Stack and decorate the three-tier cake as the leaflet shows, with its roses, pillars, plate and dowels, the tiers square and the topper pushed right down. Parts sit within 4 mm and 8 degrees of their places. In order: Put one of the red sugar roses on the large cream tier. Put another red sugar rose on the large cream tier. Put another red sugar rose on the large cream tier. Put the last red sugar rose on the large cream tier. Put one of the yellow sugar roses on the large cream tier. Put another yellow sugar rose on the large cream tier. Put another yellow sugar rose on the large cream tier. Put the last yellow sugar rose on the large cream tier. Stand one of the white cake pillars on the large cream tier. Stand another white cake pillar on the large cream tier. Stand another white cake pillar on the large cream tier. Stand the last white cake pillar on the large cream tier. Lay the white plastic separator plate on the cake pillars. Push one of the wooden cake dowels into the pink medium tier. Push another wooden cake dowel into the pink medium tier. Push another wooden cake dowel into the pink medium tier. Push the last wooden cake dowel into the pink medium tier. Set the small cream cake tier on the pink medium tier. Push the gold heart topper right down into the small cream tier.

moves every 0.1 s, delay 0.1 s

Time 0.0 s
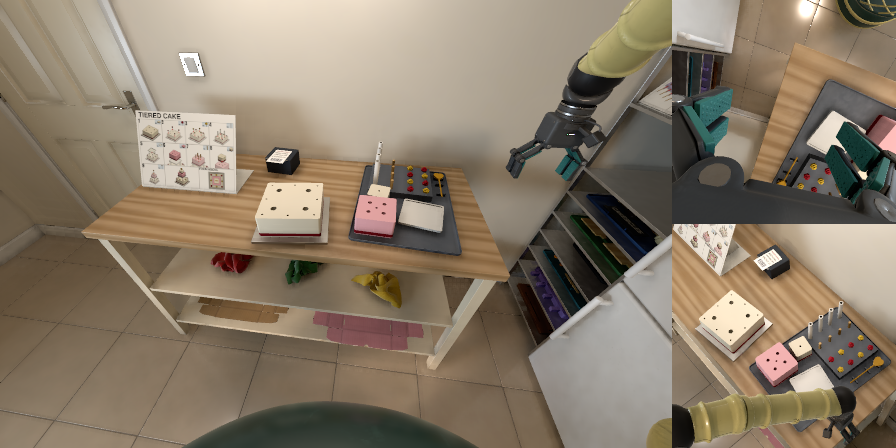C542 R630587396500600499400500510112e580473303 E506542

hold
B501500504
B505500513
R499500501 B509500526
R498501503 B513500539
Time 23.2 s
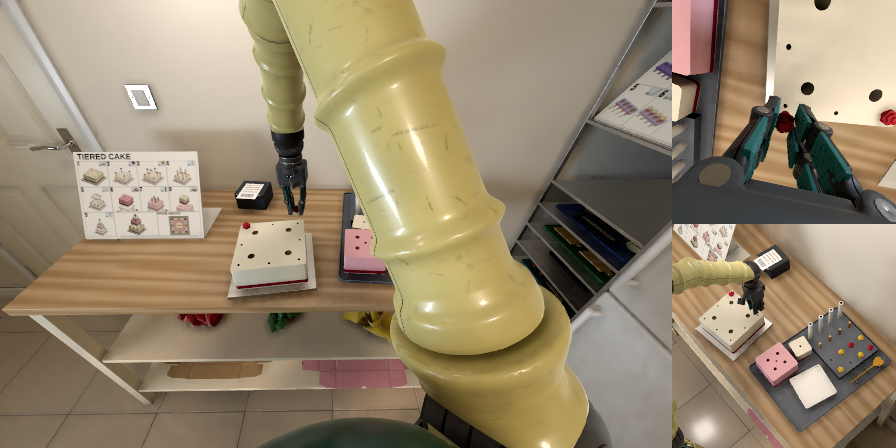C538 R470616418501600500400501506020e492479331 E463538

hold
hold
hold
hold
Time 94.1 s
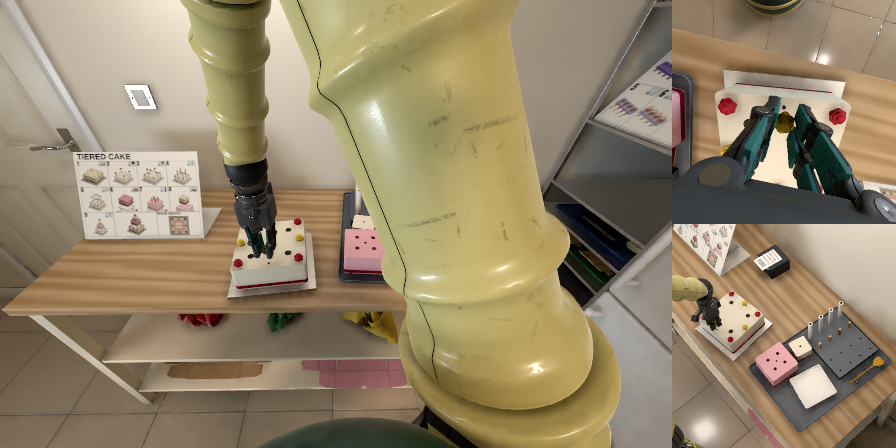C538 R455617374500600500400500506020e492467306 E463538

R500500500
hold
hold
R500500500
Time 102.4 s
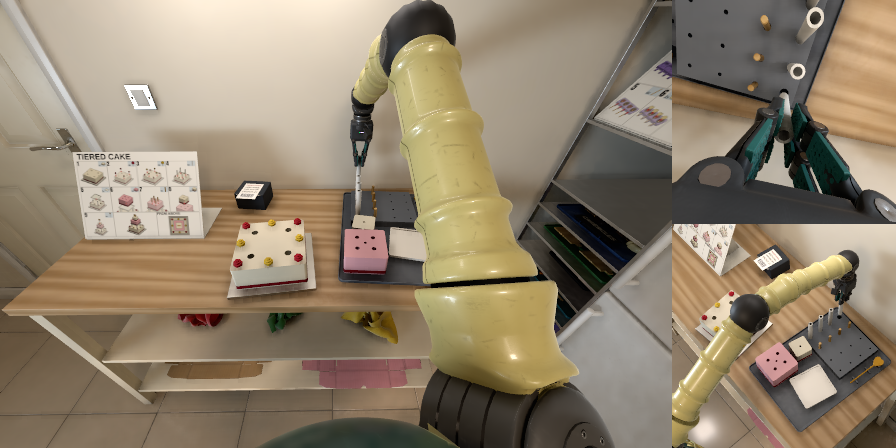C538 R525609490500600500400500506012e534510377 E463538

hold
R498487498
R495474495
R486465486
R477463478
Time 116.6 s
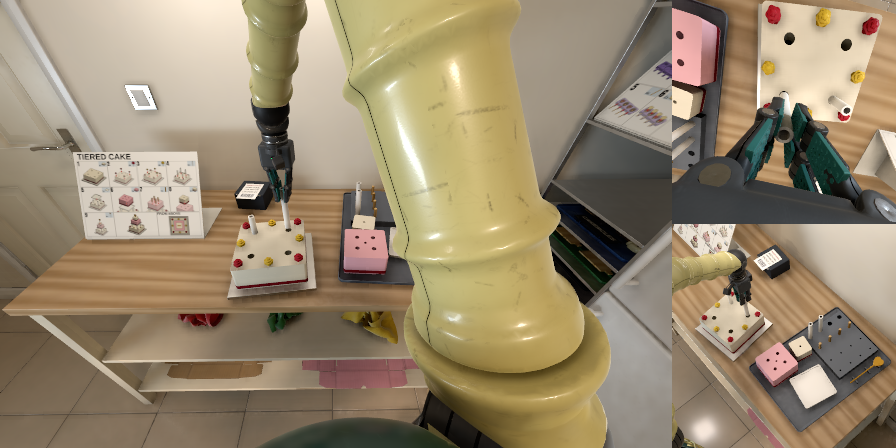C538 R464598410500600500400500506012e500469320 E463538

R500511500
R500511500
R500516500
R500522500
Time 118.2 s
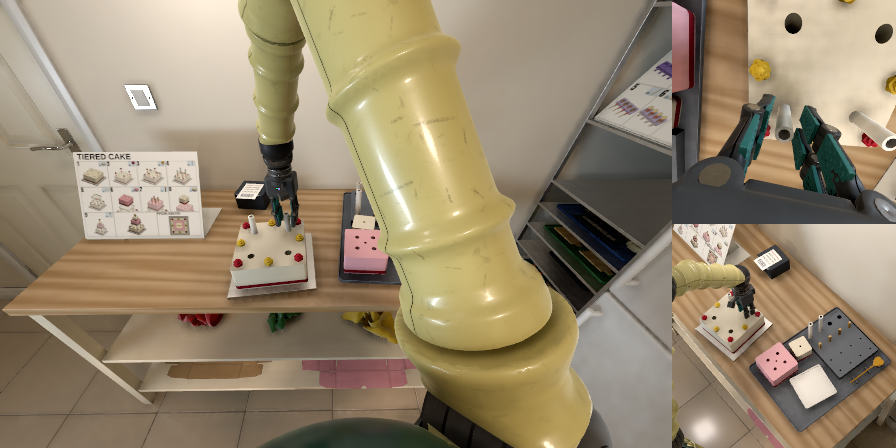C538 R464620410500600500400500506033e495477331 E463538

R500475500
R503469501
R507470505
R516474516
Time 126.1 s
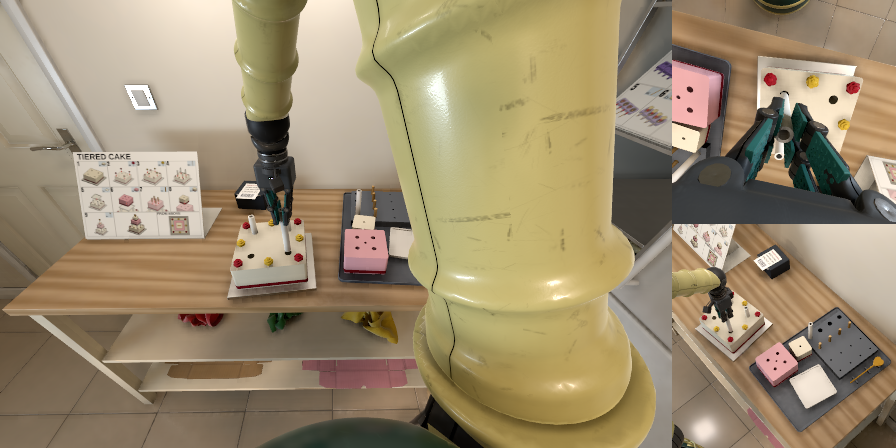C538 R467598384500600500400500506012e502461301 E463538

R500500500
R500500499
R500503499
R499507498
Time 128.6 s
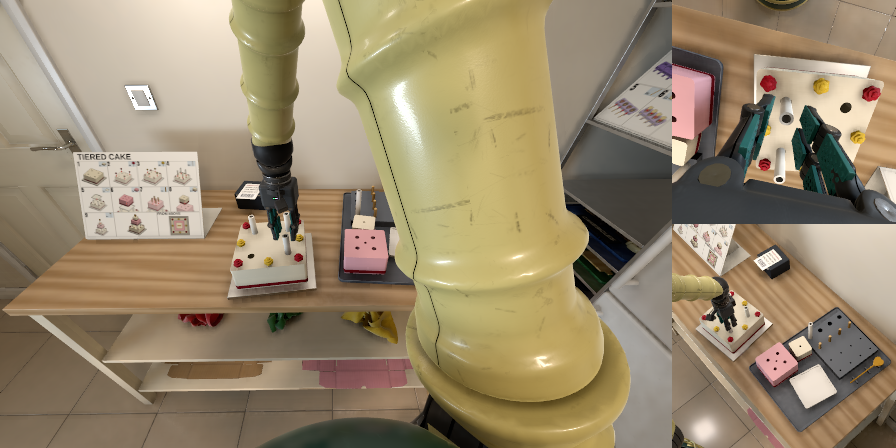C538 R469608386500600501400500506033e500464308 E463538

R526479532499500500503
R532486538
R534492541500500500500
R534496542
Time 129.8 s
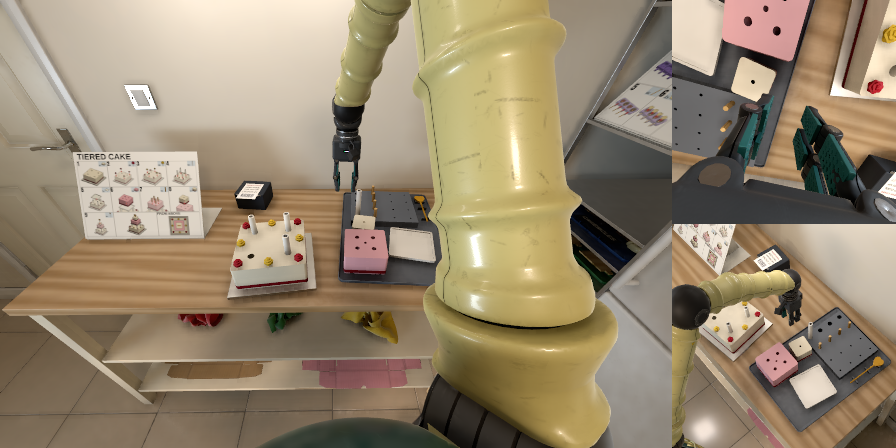C538 R511604436500600499400500506036e525473339 E463538

R528514534
R519515523
R510514511
R503508503
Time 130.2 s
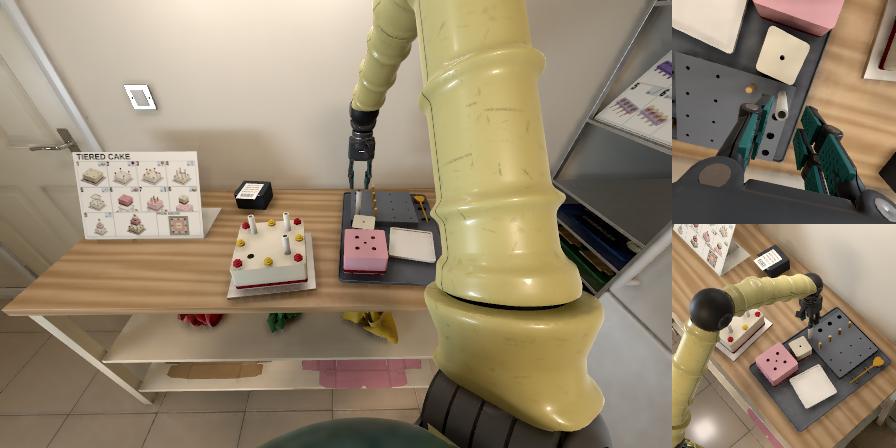C538 R522610448500600499400500506036e532481351 E463538

hold
hold
hold
R499500500
hold
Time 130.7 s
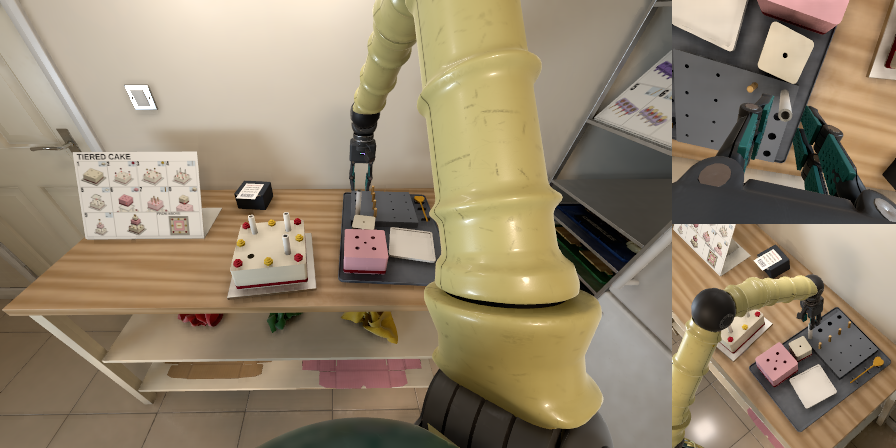C538 R523611449500600500400500506036e532482353 E463538

hold
R499499499
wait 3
R499512499
R499524498
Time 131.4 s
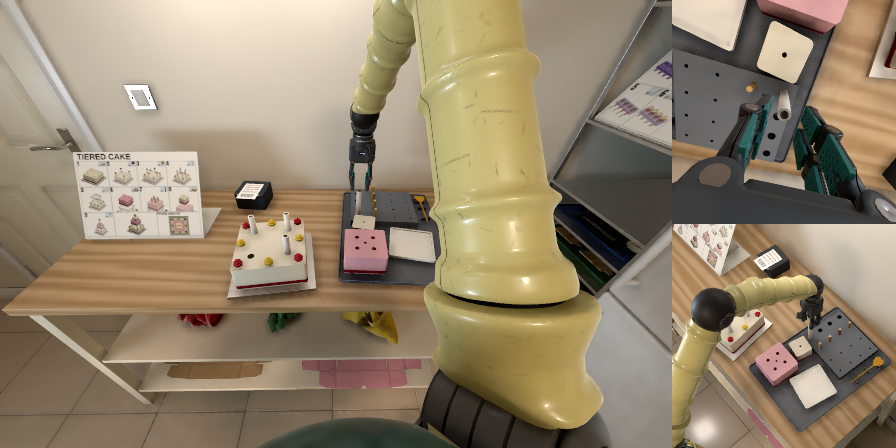C538 R522612449500600500400500506036e532482353 E463538

R500528499
R500521500
R500511499
hold
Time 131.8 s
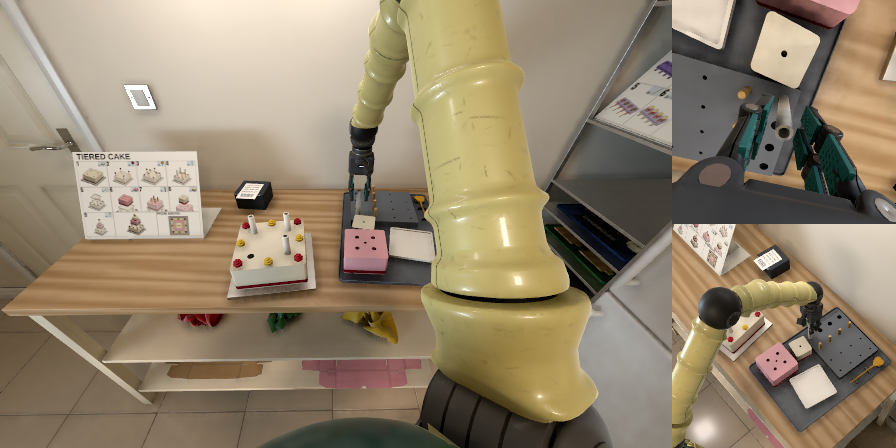C538 R522623449500600499400500506036e531486357 E463538

hold
R500499499500500500463
hold
hold
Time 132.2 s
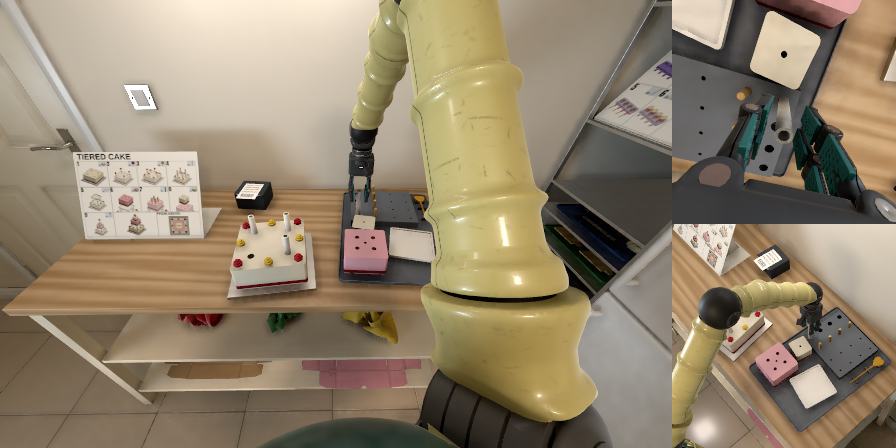C538 R522623449500600500400500506033e531487358 E463538

hold
hold
hold
R500497500
R499486500
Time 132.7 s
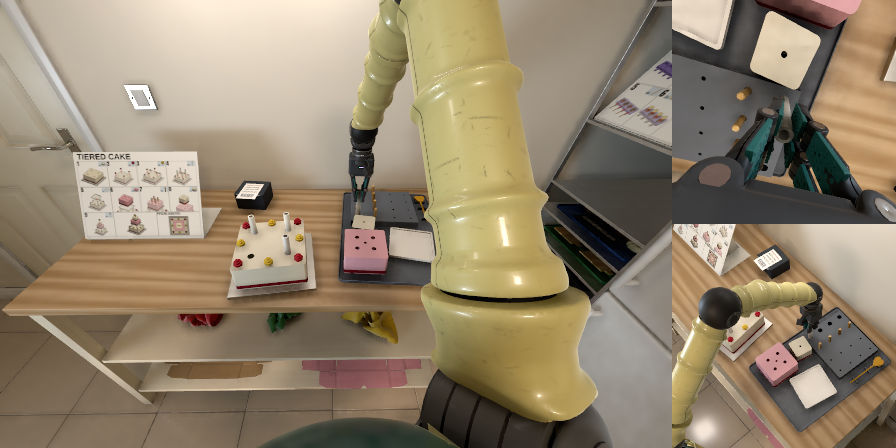C538 R522623449500600500400500506012e531487357 E463538

R499475500
R500468499
R500469499
R499481500
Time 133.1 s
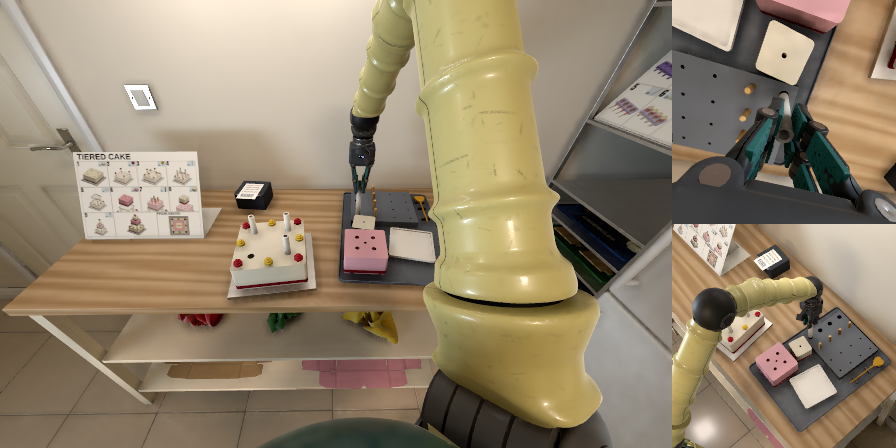C538 R522612449500600500400500506012e532483353 E463538

hold
hold
hold
hold
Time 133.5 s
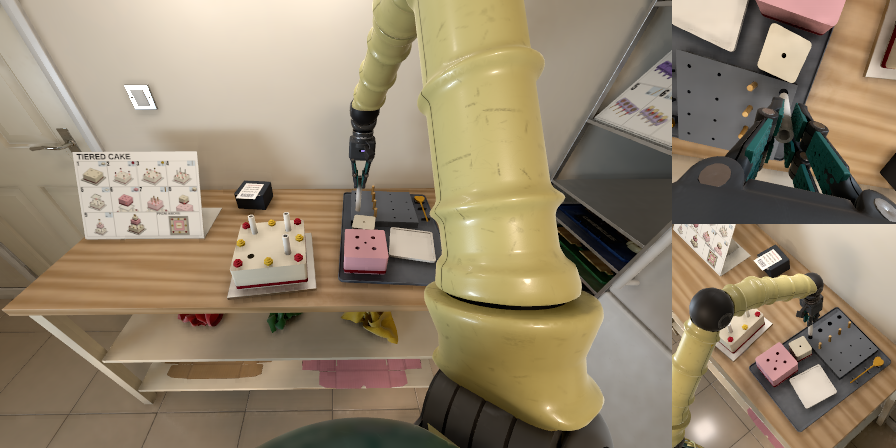C538 R522609449500600500400500506012e532481351 E463538

hold
R500499499
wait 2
R500499499
hold
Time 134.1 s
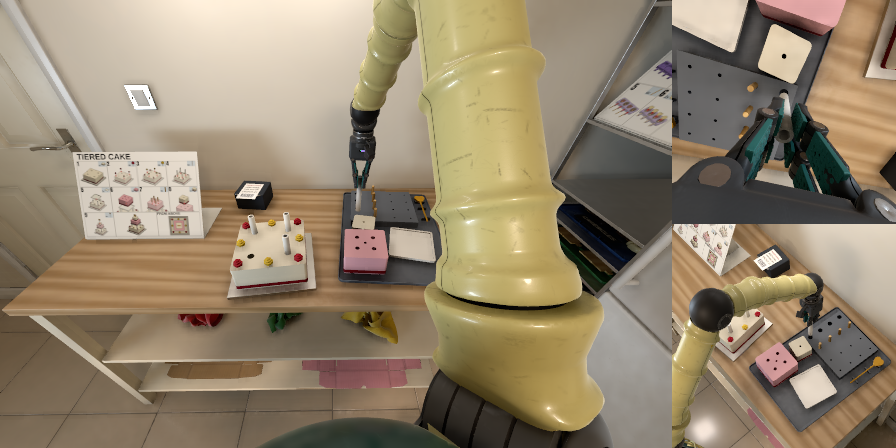C538 R522609449500600500400500506012e532481351 E463538

hold
R492490493
R484481486
R475473478
R468471473
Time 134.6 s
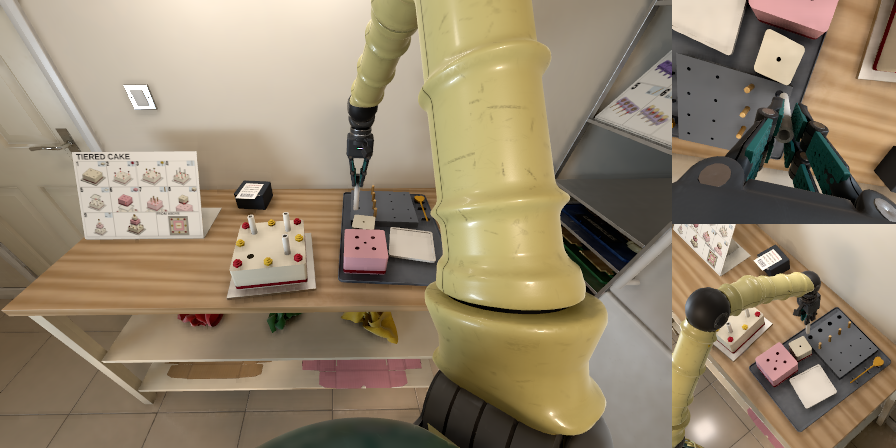C538 R519605445500600500400500506012e530478347 E463538

R464474470
R463477469
R461481467
R460484466
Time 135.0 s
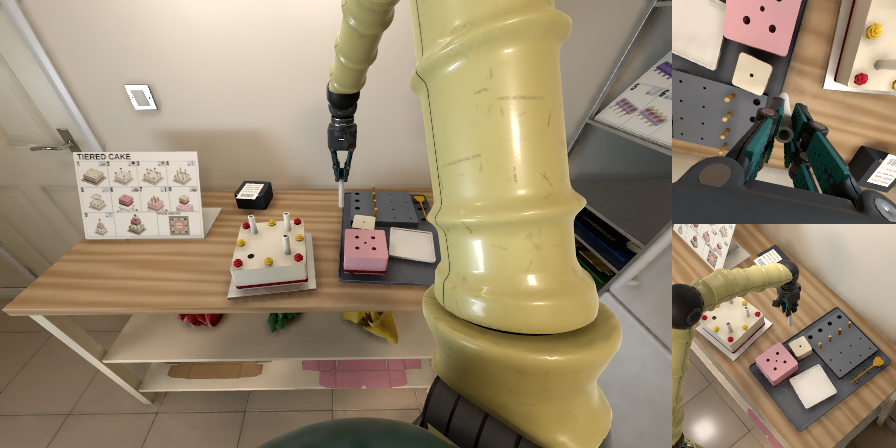C538 R504594433501600500400500506012e522470334 E463538

R460487466
R460489467
R459493466
R458494465
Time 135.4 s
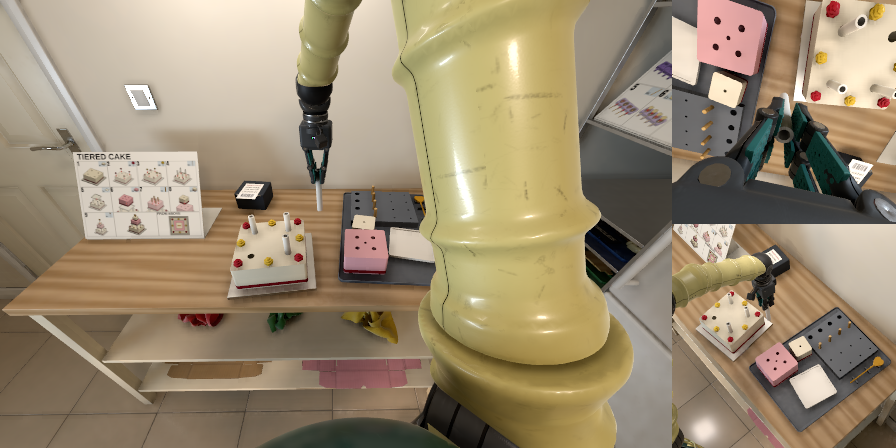C538 R487588418501600500400501506012e513465321 E463538

R459496465
R459498465
R459501466
R459503466
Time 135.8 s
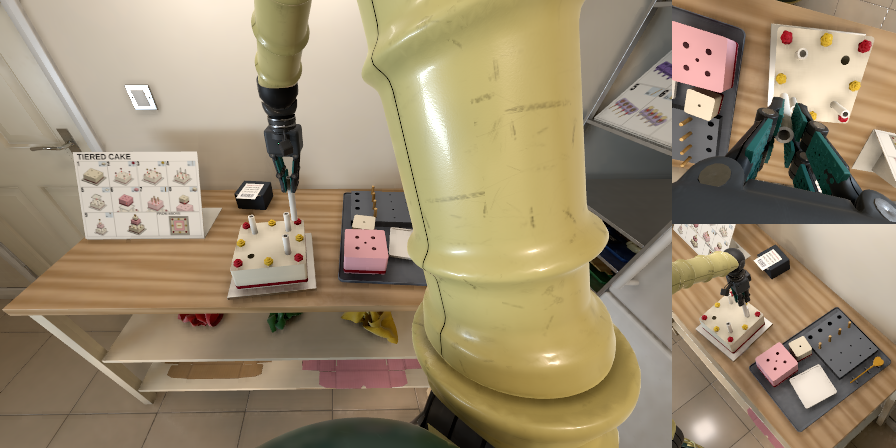C538 R468587403501600500400501506012e503463308 E463538

R459506466
R460509467
R464514470
R470518474500500501500
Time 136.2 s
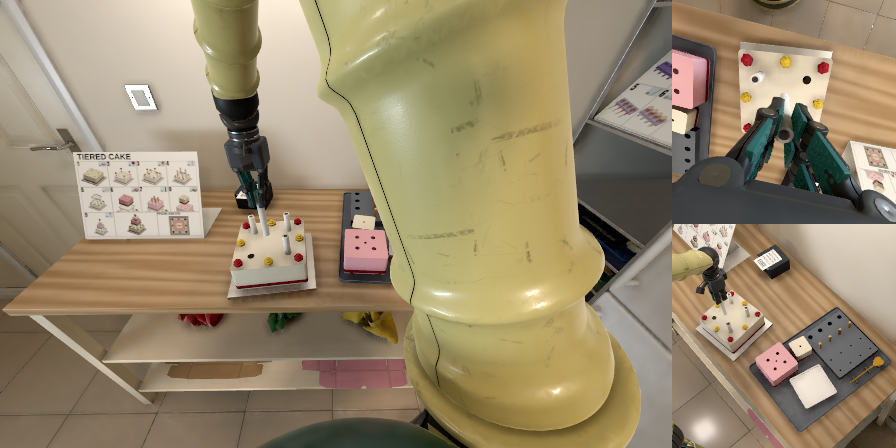C538 R450589388501600500400501506012e493464298 E463538

R481520484
R492518493
R499511499
hold
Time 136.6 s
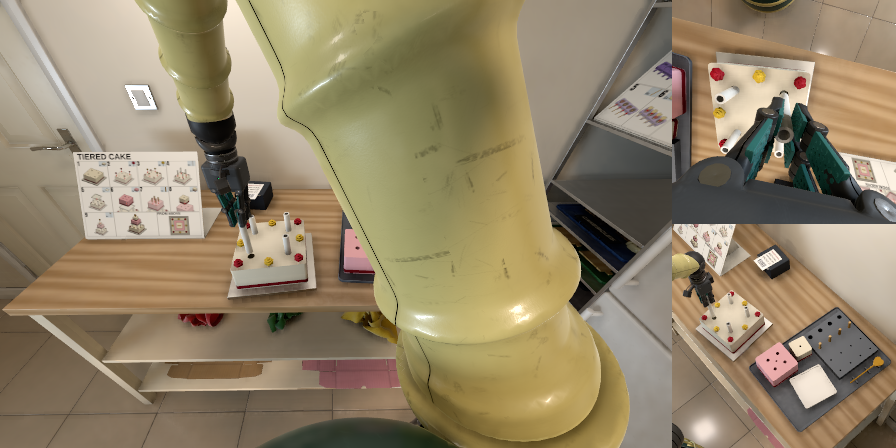C538 R441597380500600500400500506012e487466297 E463538

hold
hold
hold
hold
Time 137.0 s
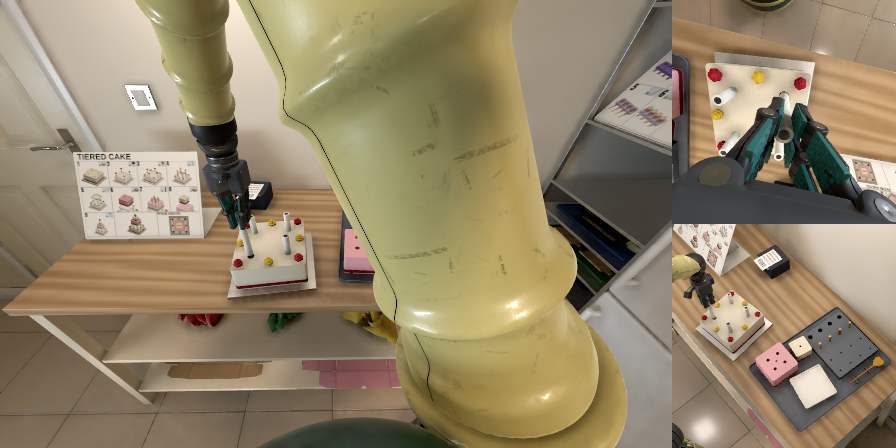C538 R441598380500600500400500506012e487466297 E463538

R500500501
hold
R500501501
hold
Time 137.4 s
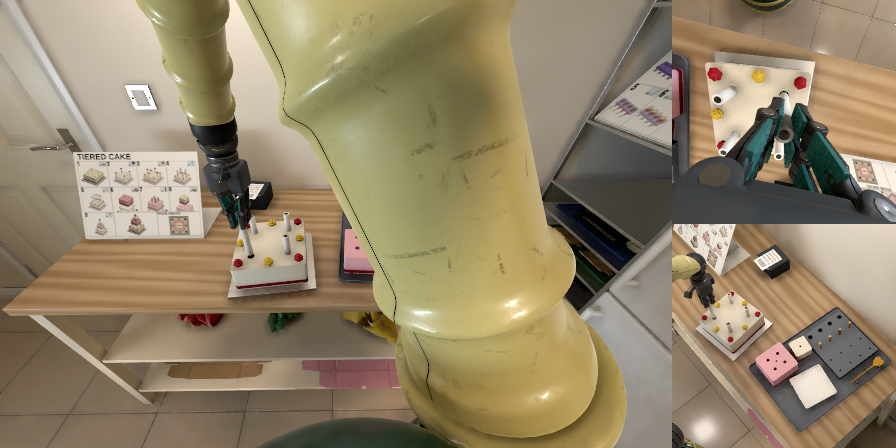C538 R441598380500600500400500506012e487466297 E463538

hold
hold
R500503499
R500507498
R500509499
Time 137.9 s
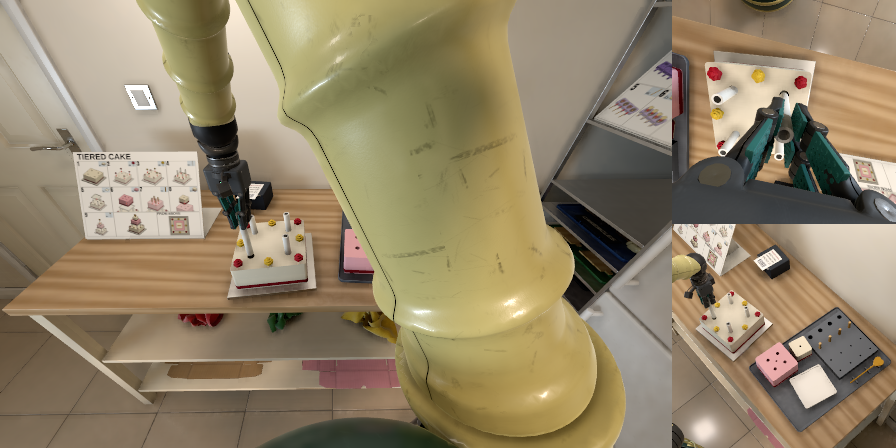C538 R442599381500600500400500506012e487466298 E463538

R500511499
R501516499
R500522500
R500528500
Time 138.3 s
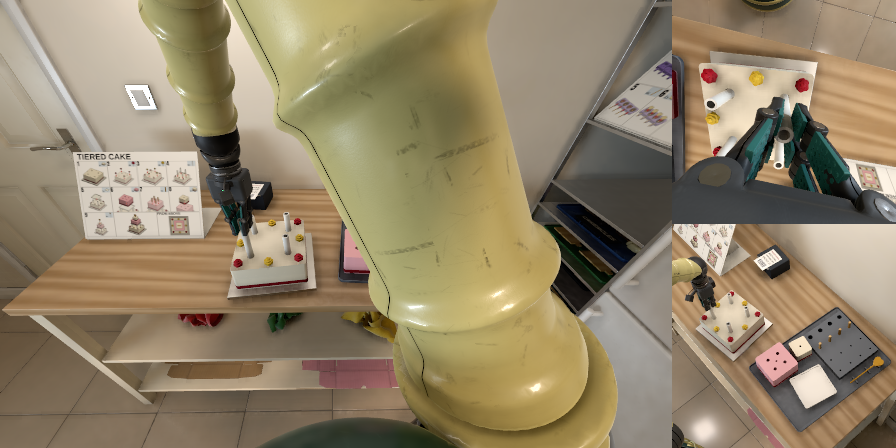C538 R442605380500600500400500506012e485468300 E463538

R500531500
R500527500
R500520499500500500521
R501511499
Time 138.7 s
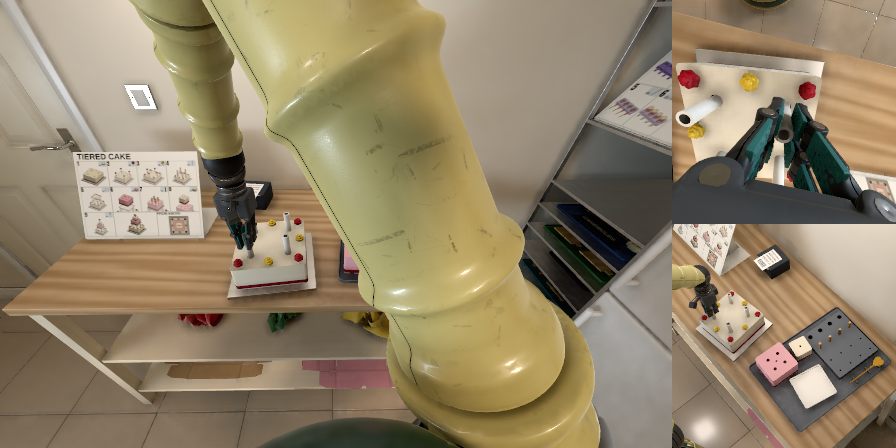C538 R442617380500600500400500506012e482472307 E463538

hold
hold
hold
hold
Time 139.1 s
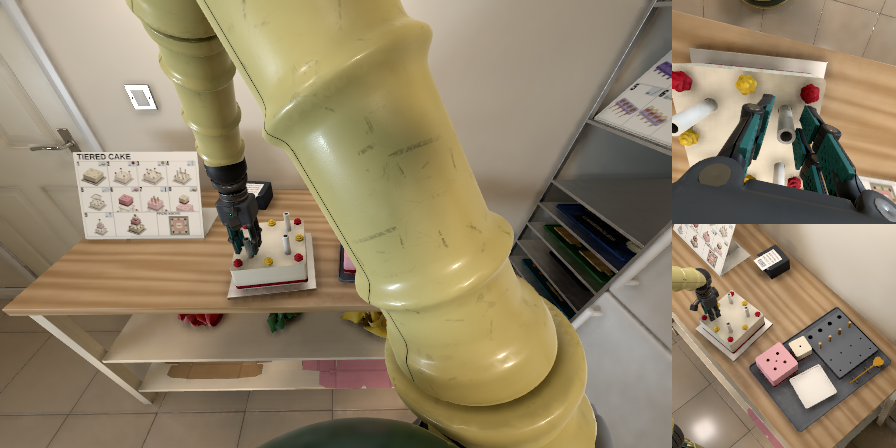C538 R442620380500600500400500506033e481474309 E463538

hold
R500487500
R500474500
R504469500
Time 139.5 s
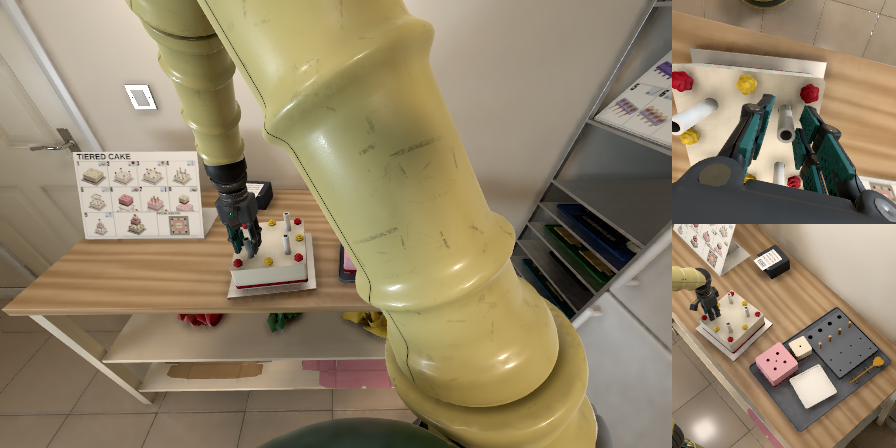C538 R442618380500600500400500506033e481473307 E463538

R510471501
R523476505500501501500
R537481508500501502483
R547488509500501503500
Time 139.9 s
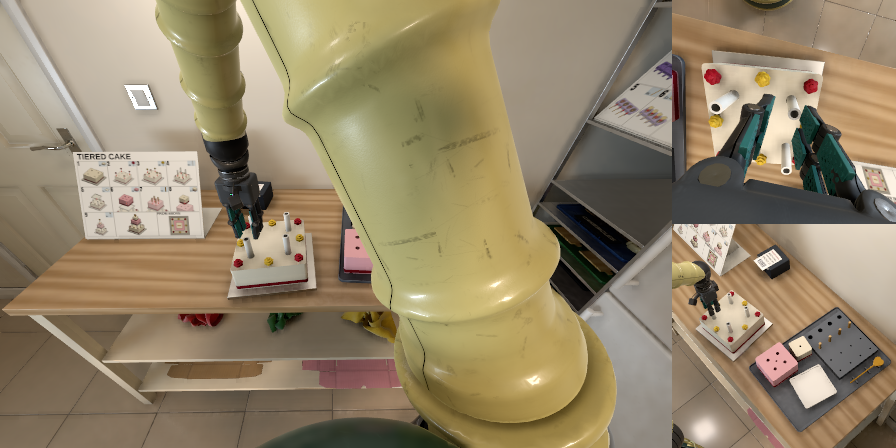C538 R447605381499600500400499507033e489467302 E463538

R550494510500502503500
R551499510500502502500
R552502510500501502500
R551504510500501502500
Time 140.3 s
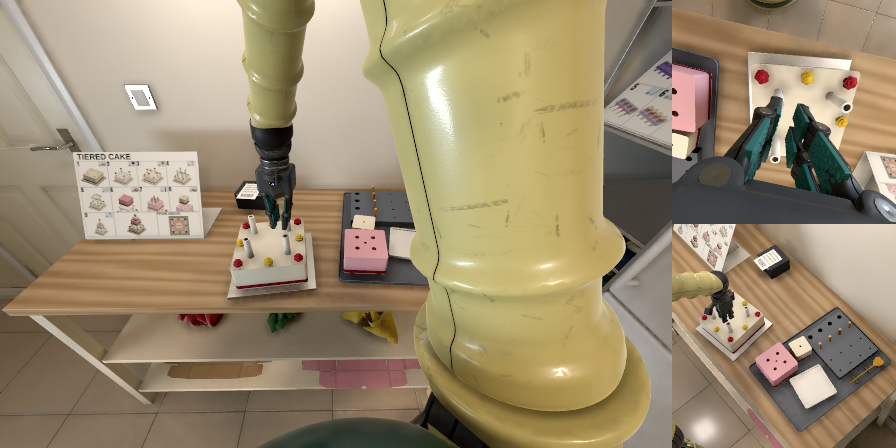C538 R468602386495600500401495509016e506461306 E463538

R551505510500502502500
R551506510501502502500
R551507510501502502500
R551508510501501502500
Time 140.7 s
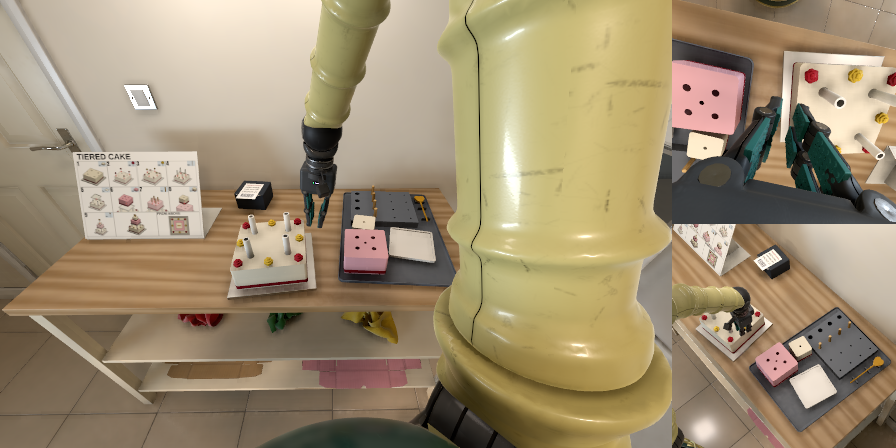C538 R491604390490599501401490511016e524459312 E463538

R551509510500501502500
R550510510501502502500
R550510511501502502500
R550511510501501502500
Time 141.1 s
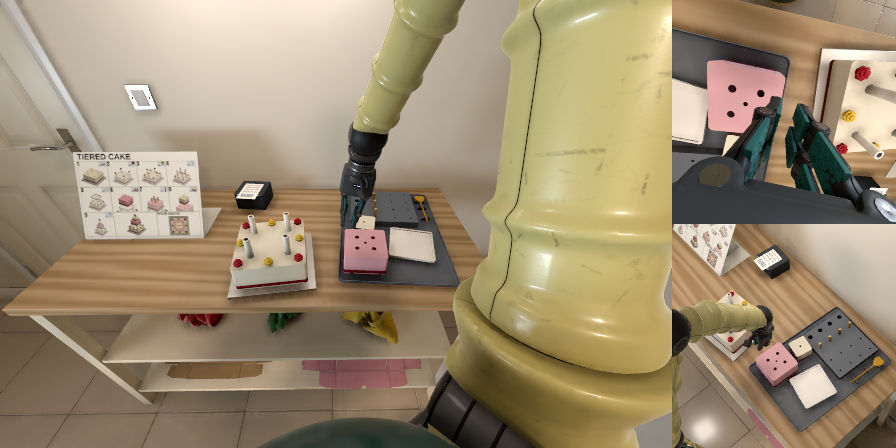C538 R514608395485599502402485513016e543460318 E463538

R550512510501502502500
R550513511
R549512511500501501500
R549513510500501502500e531511510
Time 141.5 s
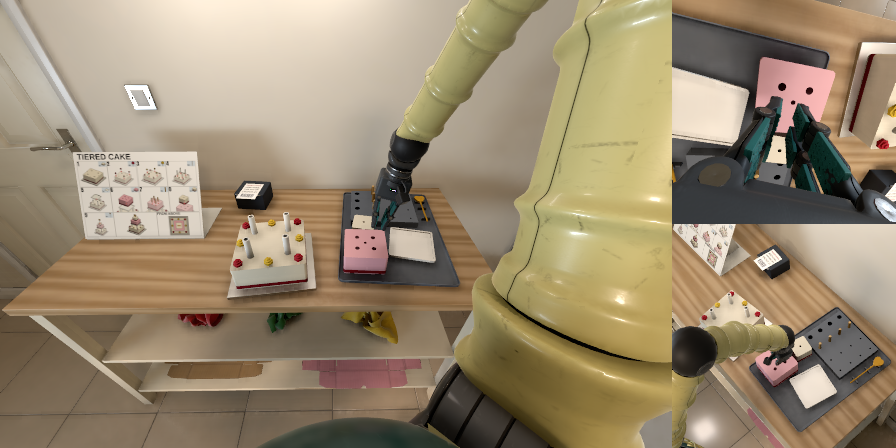C538 R536614400482598503403481515016e561464323 E463538

R550514510501502502500e517510511
R549515511501502502500e507509514
R548515510501502501500e503510518
R549517510501502501500e502512520
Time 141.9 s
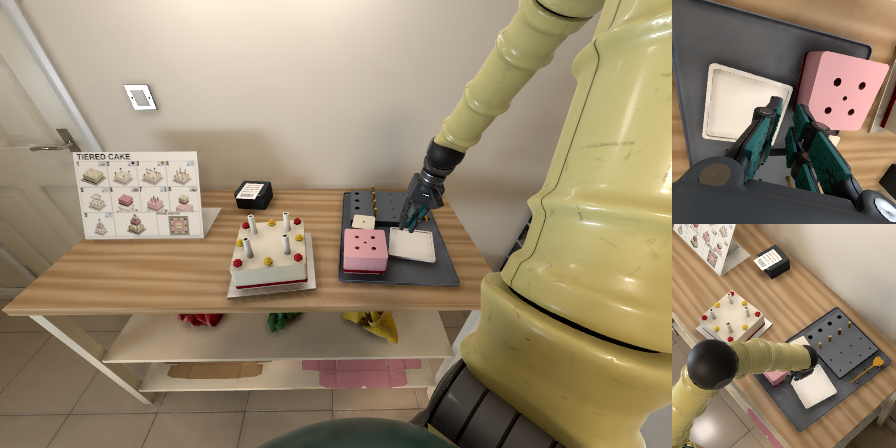C538 R558620404477597503404477517016e571469329 E463538

R549518510501501502500e502515523
R546520509501501502500e502517526
R541521508501502501500e500518527
R528520505e499517523
